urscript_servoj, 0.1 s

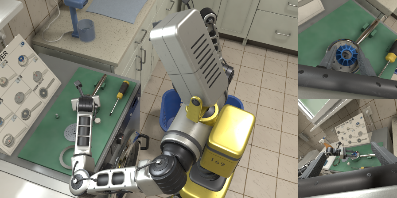R joints 6 42 54 132 -76 83 8, 348 -316 1194, 75 64 -15, 56 -75 -35, 110. L joints 57 21 -64 92 -130 56 12, 544 -38 920, 46 -55 -70, -77 -64 0, 51. Torso joints 413. Base. Camera -57 604 1996, 26 -57 -78, -89 -46 3
servoj([0.1020, 0.7311, 0.9349, 2.3112, -1.3304, 1.4489, 0.1454]) # right
rq_move(0) # right
servoj([0.9881, 0.3739, -1.1211, 1.6031, -2.2663, 0.9820, 0.2062]) # left
rq_move(137) # left
set_torso([0.413])
set_base([0.000, 0.000, 0.0000])

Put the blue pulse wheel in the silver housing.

servoj([0.9843, 0.3755, -1.1221, 1.5962, -2.2651, 0.9742, 0.1995]) # left
rq_move(160) # left
set_base([0.000, 0.000, -0.0004])
